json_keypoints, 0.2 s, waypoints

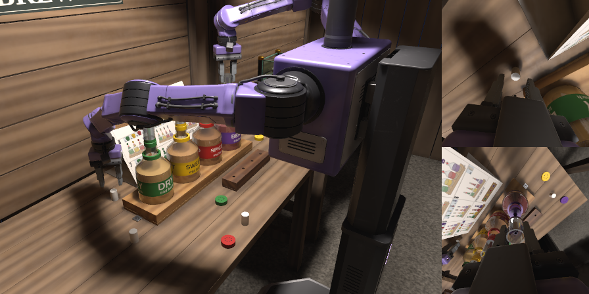R 505 -211 322, 0 0 -100, -63 -78 0, 34. L 638 271 72, -1 0 -100, -71 -71 0, 47. Base. Camera -190 795 671, 52 -72 -46, -81 -58 -1
{"right": {"points": [505.1, -211.3, 442.3, 522.2, -190.5, 322.4, 488.3, -232.0, 322.3]}, "left": {"points": [638.2, 270.7, 192.1, 613.9, 247.3, 72.1, 661.1, 294.6, 72.0]}, "base": [0.0, 0.0, 0.000]}

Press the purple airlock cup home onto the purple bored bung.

{"right": {"points": [506.7, -213.0, 425.9, 513.2, -205.3, 305.9, 500.6, -220.8, 305.9]}, "left": {"points": [638.2, 270.9, 192.2, 613.7, 247.3, 72.2, 661.4, 294.9, 72.1]}}
